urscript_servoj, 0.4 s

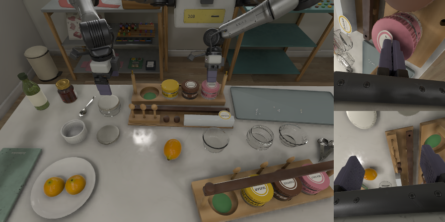R joints 113 49 -119 78 -73 83 -62, 599 -389 213, 0 0 -100, -100 5 0, 94. L joints 111 10 -124 123 60 -67 32, 441 9 101, 52 0 -85, -85 1 -52, 0. Torso joints 382. Base. Camera 1133 -179 646, -68 -1 -74, -1 100 -1
servoj([1.9790, 0.8501, -2.0690, 1.3691, -1.2741, 1.4494, -1.0887]) # right
rq_move(0) # right
servoj([1.9360, 0.1659, -2.1696, 2.1457, 1.0436, -1.1714, 0.5643]) # left
rq_move(254) # left
set_torso([0.382])
set_base([0.000, 0.000, 0.0000])

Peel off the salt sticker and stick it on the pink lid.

servoj([1.9788, 0.8513, -2.0691, 1.3687, -1.2743, 1.4499, -1.0902]) # right
servoj([1.8564, 0.2405, -2.0733, 1.8833, 1.7074, -1.0835, -0.0368]) # left
rq_move(255) # left
set_base([0.000, 0.000, -0.0003])
